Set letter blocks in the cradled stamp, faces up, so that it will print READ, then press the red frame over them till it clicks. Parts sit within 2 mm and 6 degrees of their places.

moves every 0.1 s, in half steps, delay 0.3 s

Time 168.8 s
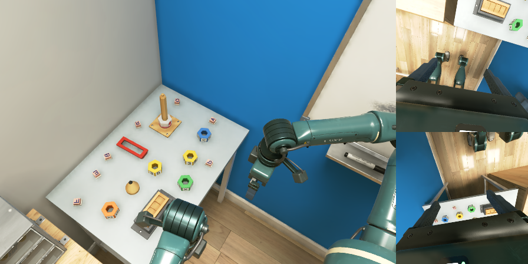C555 R554686343500600501446500416110e629628344 L504682294500600499553500585110e480635223

hold
B501499503
B504495510
B508489520
B513483530
B517478540
B521474549
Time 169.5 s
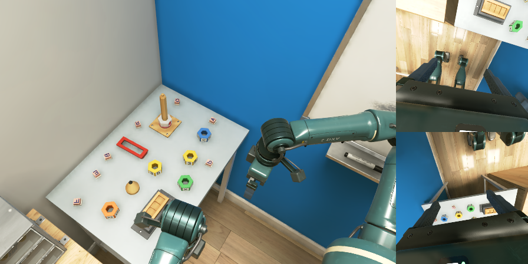C555 R551686344500600501449500414110e626628347 L502682294500600500551500586110e480635222

B524471556
B526468562
B528466566
B530464568
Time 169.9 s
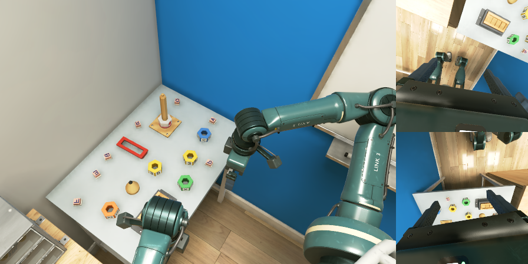C555 R533686352500600501461500408110e607628365 L492682296500600500539500592110e480635222

B531464569
B530464569
B529465568
B527467565
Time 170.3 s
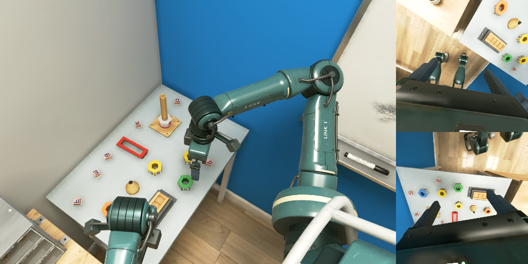C555 R506686359500600500479500402110e576628386 L476682296500600500520500598110e479635221

B525470559
B522473552
B519476544
B515481535
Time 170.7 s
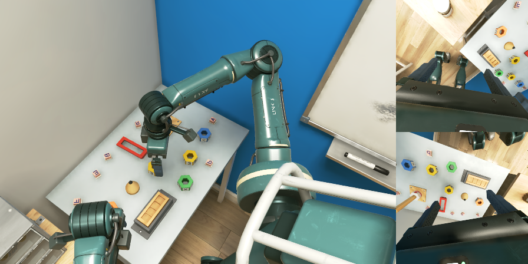C555 R482686361500600500496500400110e551628398 L463682293500600500504500600110e479635220

B511486526
B506492516
hold
hold
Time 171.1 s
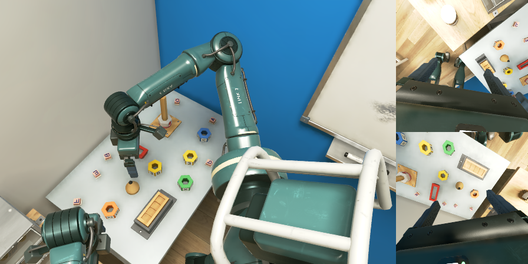C555 R465686359500600500508500400110e526628405 L454682290501600500492500600110e478635219

hold
hold
hold
R496500513500510500460
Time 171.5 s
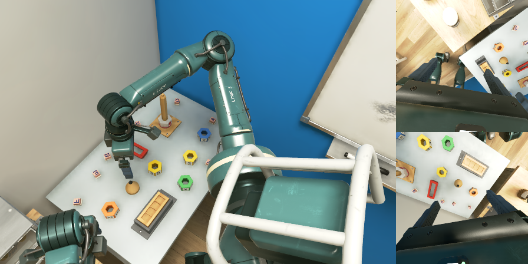C555 R463686359499600500510500400110e521628406 L453682289500600500490500599110e479635219

R493498532500524500460
R486496559500546500460
R482494582500562500460
R483494597500574500460
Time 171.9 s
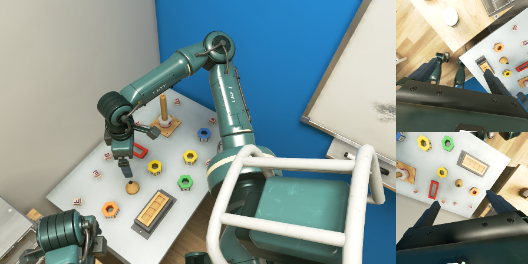C555 R462686360499600500505500400105e522629406 L453682289500600500490500599110e479635219

R484496602502578500460
R490498603502582500500
R494498603502582500500
R502498601502582500500
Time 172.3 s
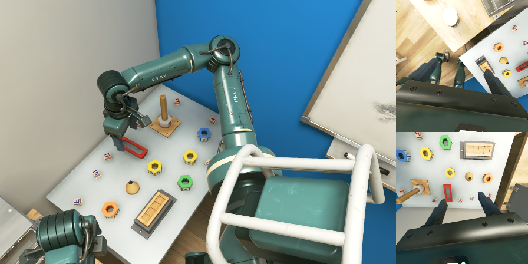C555 R459685380500600500454500411064e527636410 L453682289500600500490500599110e479635219

R508500602502582500500
R515504599500582500500e531496501
R526506599502582500500
R537508595502582500500
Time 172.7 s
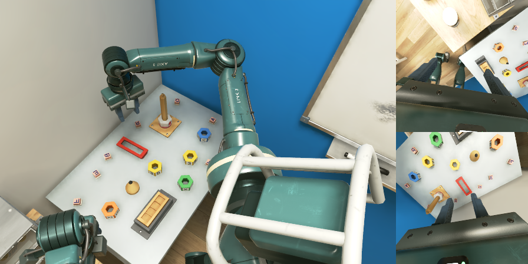C555 R458685398500600500416500445042e531640412 L453682289500600500490500599110e479635219

R549512593502580500500
R564518588500574500500
R577522582500566500500
R591530569500554500500
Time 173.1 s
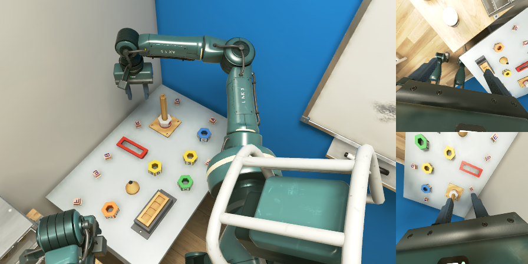C555 R466687421500600500400500508042e540637412 L453682289500600500490500599110e479635219

R602536559502542500500
R610544548502526500500
R612550535
R612556525500502500500
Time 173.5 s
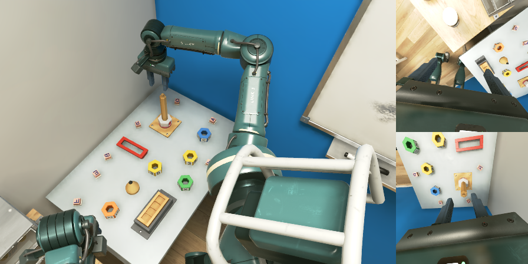C555 R484693436500600500412500547042e553632408 L453682289500600500490500599110e479635219

R611562517
R605570510
R598580505500500498500
R587590501
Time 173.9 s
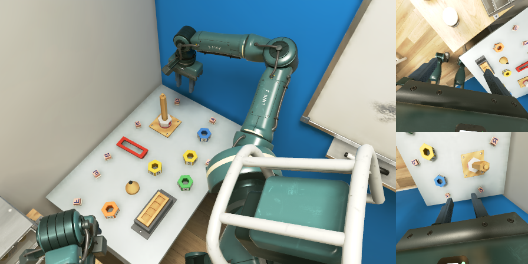C555 R504702442499600500414499551042e565630404 L453682289501600500490500599110e479635219

R577598499
R559604498
R540604499
R522582498e497534517
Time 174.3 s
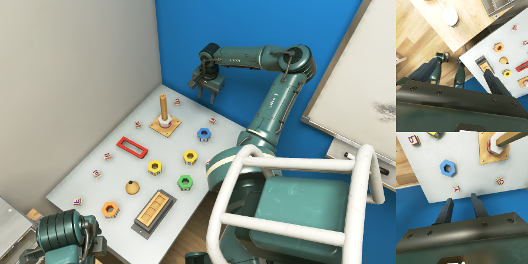C555 R525722443500600500414500551042e577634399 L453682289500600500490500599110e479635219

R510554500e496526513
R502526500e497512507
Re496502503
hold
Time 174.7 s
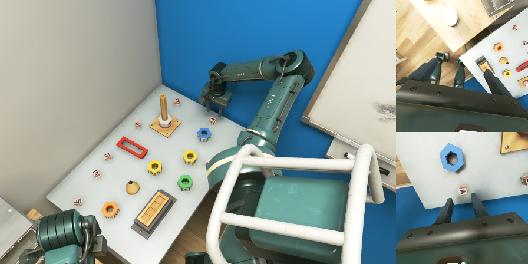C555 R531739442500600500414500551042e577639402 L453682289500600500490500599110e479635219

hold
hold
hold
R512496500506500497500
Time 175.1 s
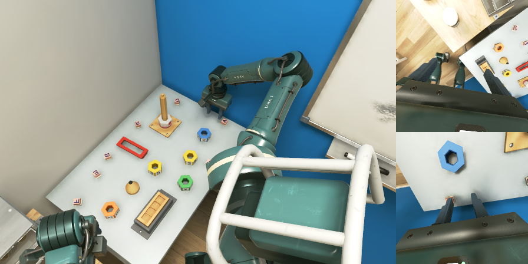C555 R531741443500600500414500551042e576640403 L453682289500600500490500599110e479635219

R526492497515500491500
R550488493524500486500
R561488491527498483500
R554498493524498486500
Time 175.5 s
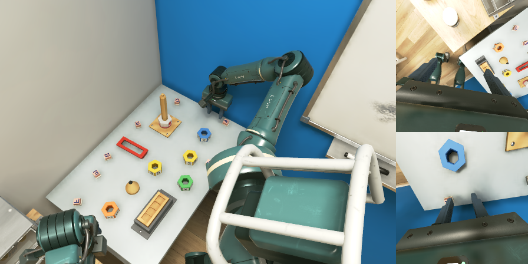C555 R533741443502600503414500551042e576640402 L453682289500600500490501599110e479635219

R530510497519498491500
R514512500511500494500
hold
hold
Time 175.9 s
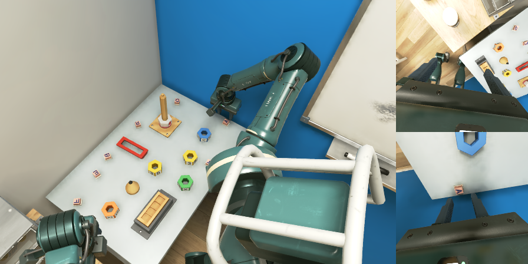C555 R544740441512597522413500550042e575629398 L453682289500600500490500599110e479635219

hold
R500522500500502500500e498516511
R502542500500504500500e488530522
R502550500e484532525
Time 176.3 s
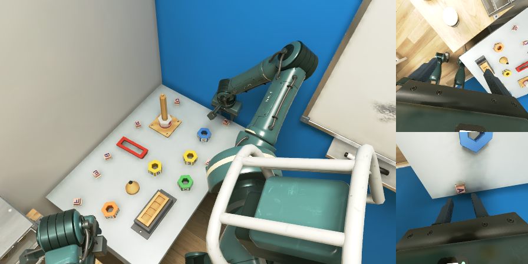C555 R544740441514596524413500550042e574629399 L453682289500600500490500599110e479635219

R500542500500502500474e485526521
R500528500e490518514
R500512500e493512507
R500504500
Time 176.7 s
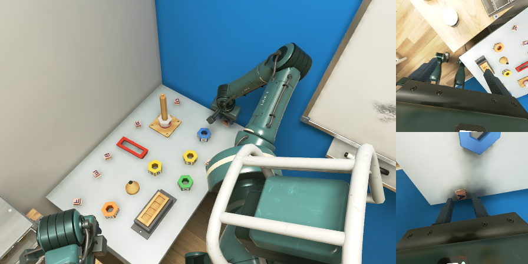C555 R544748441514596523414500552042e572633402 L453682289500600500490500599110e479635219

hold
R500500500
hold
hold
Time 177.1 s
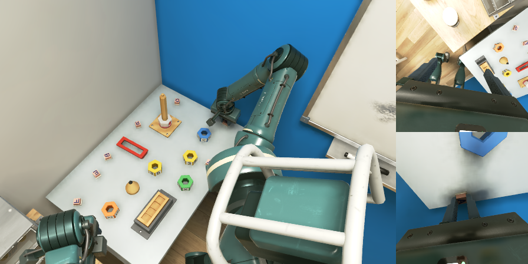C555 R544751441514596523415500552021e571636404 L453682289500600500490500599110e479635219

hold
R498484498
R488466492
R460454470500502500500
R432452447e495482493
R412460426500502498500e486492502
R406468417e476504512
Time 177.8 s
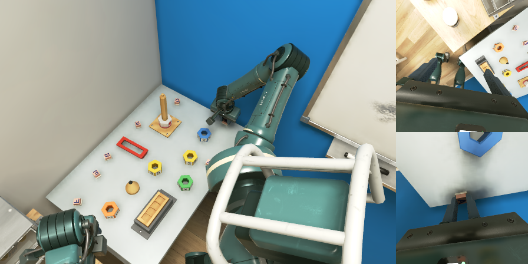C555 R543746440514596524415500552021e572632402 L453682289500600500490500599110e479635219

R405476411498502500500e467514522
R407478409498502500500e461524529
R412482404500502500500e453534535
R415486399500502500500
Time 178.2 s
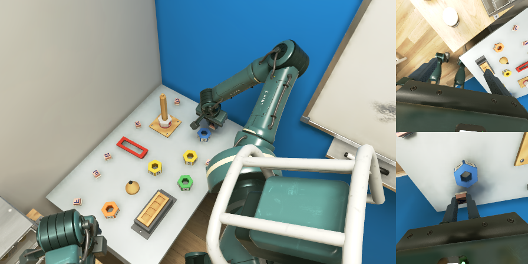C555 R527739427515596524415500553021e569631402 L453682289500600500490501599110e479635219

R419488397
R424488394
R428488391500502498500
R431490388
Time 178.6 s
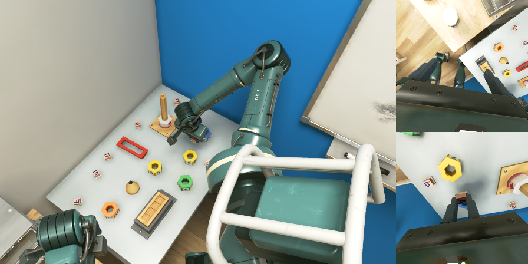C555 R508735407515596523416500555021e559638409 L453682289500600500490501599110e479635219

R437494385
R443494384
R447496382
R450498379
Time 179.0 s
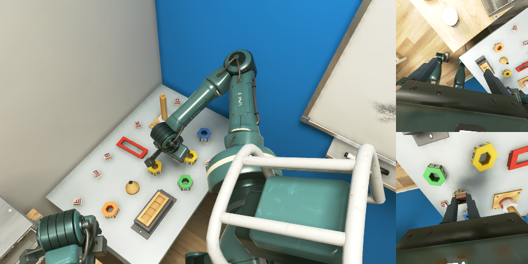C555 R491732381516596523417500556021e533659416 L453682289500600500490501599110e479635219

R456502378e366586434
R464504387e380554428
R474508413e411522443
R484510446e447504463
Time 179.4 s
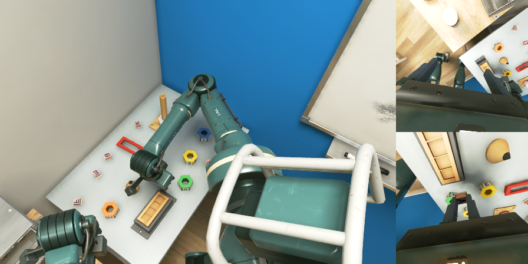C555 R482731359516596523417500556021e513675411 L453682289500600500490501599110e479635219

R493508475e477498484
hold
hold
hold
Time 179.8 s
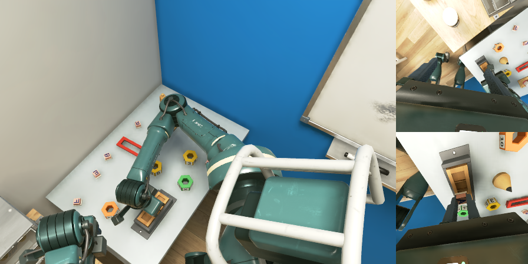C555 R476733341516596523417500556021e493682399 L453682289500600500490500599110e479635219

R494504499
R487508498e493496495
R490514500e493490497
R494518501e496492499
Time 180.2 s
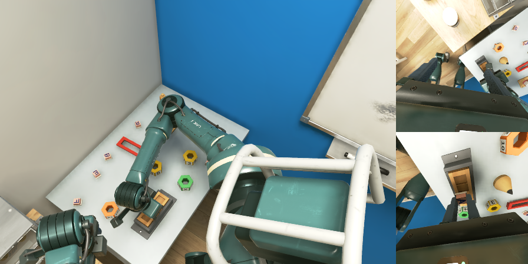C555 R476733340516596522417500556021e492682398 L453682289500600500490500599110e479635219

R500520500
R500518500500502500500
R500518500
R500518500
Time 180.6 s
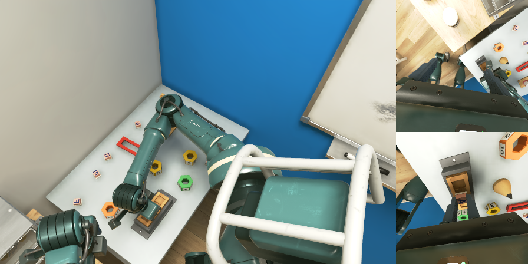C555 R474737340516596522417500556021e491681398 L453682289500600500490500599110e479635219

hold
R500514500
hold
hold
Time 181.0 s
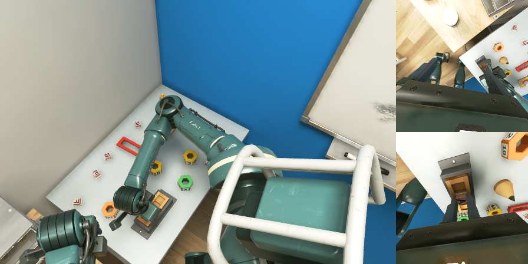C555 R474740339516596523417500557021e491682398 L453682289500600500490500599110e479635219

R500500500
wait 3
R500500500500500500510
R500500500500500500509
hold
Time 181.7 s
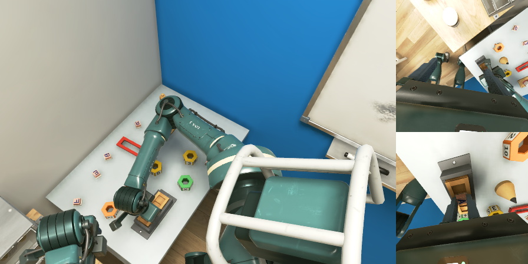C555 R474740339516596522418500557021e491682398 L453682289500600500490500599110e479635219

hold
R500494500500500500512
R500480502
R497468517498494502500
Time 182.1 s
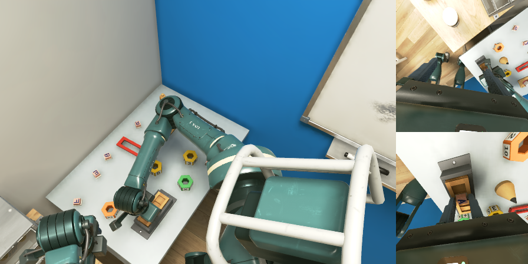C555 R474740339516596522418500557030e491682398 L453682289500600500490500599110e479635219

R487464551496484503500
R478468585494476503500
R474480606492470503500
R474492614492468503500
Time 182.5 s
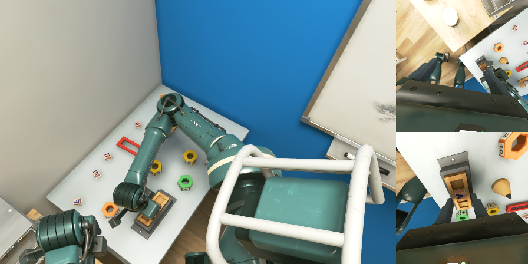C555 R473735342514597522416500554042e492681399 L453682289500600500490500599110e479635219

R472500617491466504500
R472504617491466504500
R472508617491466504500
R472512617489464504500
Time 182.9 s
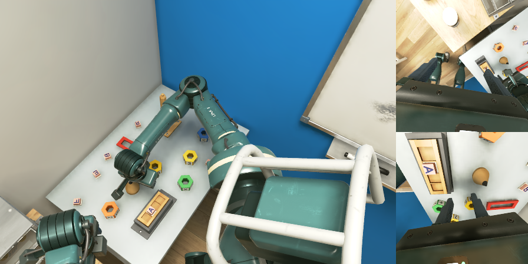C555 R467732367507598518405501532042e514670412 L453682289500600500490500599110e479635219

R472512615489464504500
R474514614490466502500
R474516614490466502500
R474516616490466502500
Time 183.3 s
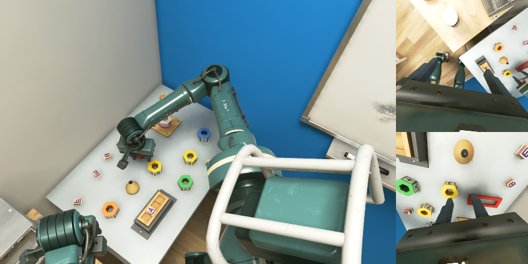C555 R462733388502599512401500511042e525665415 L453682289500600500490500599110e479635219

R474518616492466499500
R474520614494466499500
R474522608494466499500
R478522595496470499500
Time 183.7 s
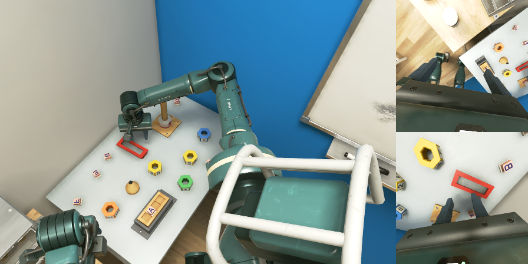C555 R456737415500600504401500485042e529663416 L453682289500600500490500599110e479635219

R486520568498478500500
R491516540500488500500
R495508517500494500500
hold
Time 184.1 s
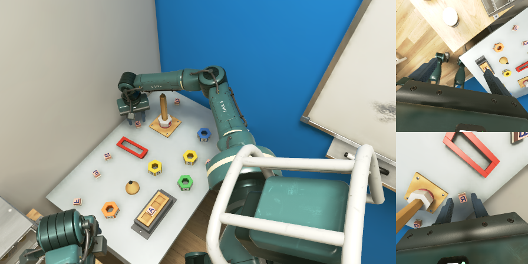C555 R452741433500600500406500467042e524666415 L453682289500600500490500599110e479635219

hold
hold
hold
R500518498
R502538498500498500500
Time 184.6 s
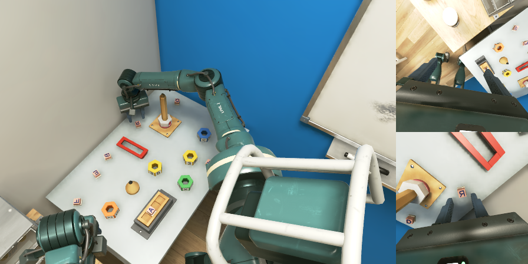C555 R452743437500600500407500463042e521668414 L453682289500600500490500599110e479635219

R502546498
R500538498500498500473
R500524498
R502512500
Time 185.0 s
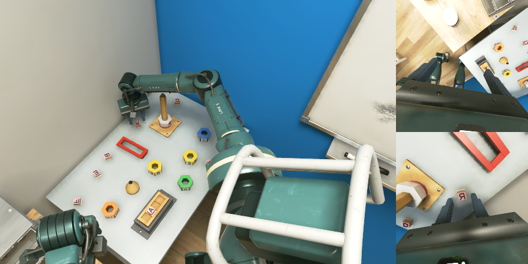C555 R452749436500600500407500462042e519670414 L453682289500600500490500599110e479635219

hold
hold
hold
hold
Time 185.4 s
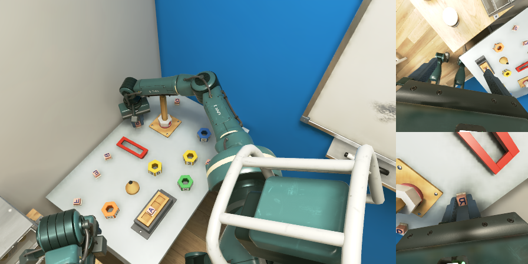C555 R452752436500600500408500462020e519671413 L453682289500600500490500599110e479635219

hold
R500484498500502500500
R503466491500508500500
R511454468500528500500
R519452438500550500500
R526458418500566498500
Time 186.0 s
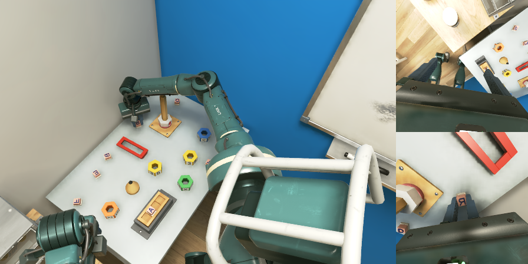C555 R452750436500600500407500463019e519670414 L453682289500600500490500599110e479635219

R531466409498574498500
R530476407498578498500
R530480407498580500500e531486505
R530484407498580498500e527492503
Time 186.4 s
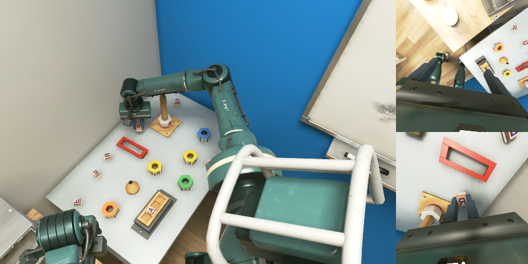C555 R456741423500600501400500499019e527665415 L453682289500600500490500599110e479635219

R532484407498580498500e521496502
R532486407500580498500
R530488407500580498500
R530490407500580498500
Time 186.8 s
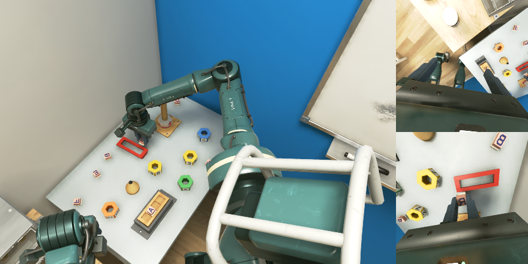C555 R463736402500600500419500558019e534661416 L453682289500600500490500599110e479635219

R530492407498580500500
R530494407498578500500
R530494407500578498500
R530496407499580496500
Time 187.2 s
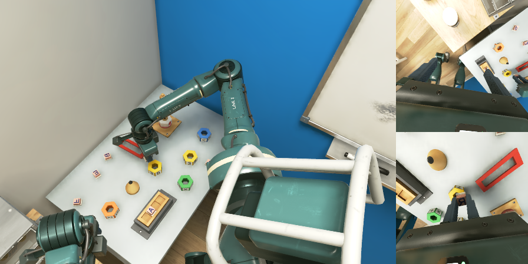C555 R469734385500600500456500590019e535661416 L453682289500600500490501599110e479635219

R531496409500580498500
R529500412500578500500
R528504420500572500500
R520508440500554498500
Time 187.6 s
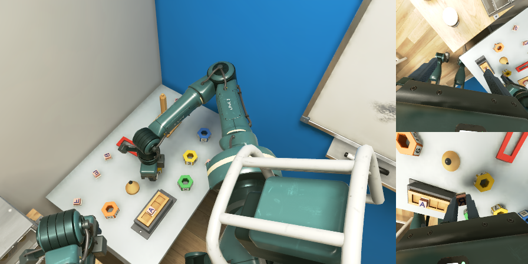C555 R475733366500600500510500599019e530663416 L453682289500600500490500599110e479635219

R513510461500536498500
R507508481500518498500
hold
hold
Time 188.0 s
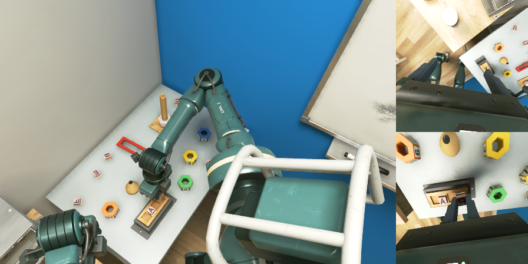C555 R480734350500600500554500584019e519669414 L453682289500600500490500599110e479635219

hold
R499502504
R499504504
R501508504
R500512502
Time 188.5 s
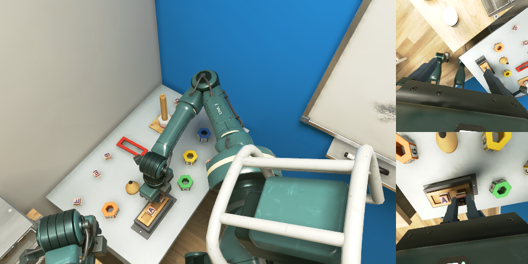C555 R480735349500600500556500583019e518669414 L453682289500600500490500599110e479635219

R500516500
R500518498
R500518500
R500518500
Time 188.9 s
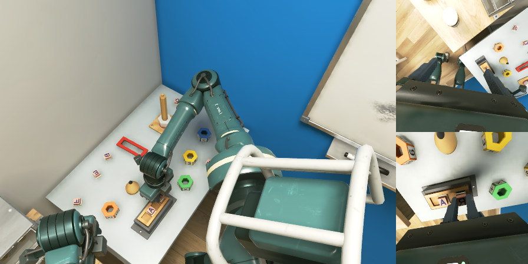C555 R480737350500600500556500583019e519669414 L453682289500600500490500599110e479635219

R500512500
hold
hold
hold
